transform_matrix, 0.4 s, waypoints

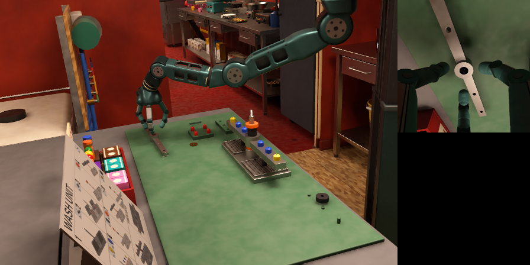R 725 9 948, 0 0 -100, -95 30 0, 53, tips 0 -34 153, 30 17 153, -30 17 152. Base. Camera 184 1394 1487, 24 -90 -37, -97 -22 -9
matrix: -0.297 -0.955 -0.001 0.725 -0.955 0.297 0.003 0.009 -0.003 0.002 -1.000 0.948; gripper: 0.053; thumb: 0.000 -0.034 0.153; index: 0.030 0.017 0.153; middle: -0.030 0.017 0.152
base: 0.000 0.000 0.000

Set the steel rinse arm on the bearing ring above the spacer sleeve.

matrix: -0.296 -0.955 0.000 0.724 -0.955 0.296 0.003 0.010 -0.003 0.001 -1.000 0.940; thumb: 0.000 -0.035 0.153; index: 0.031 0.018 0.153
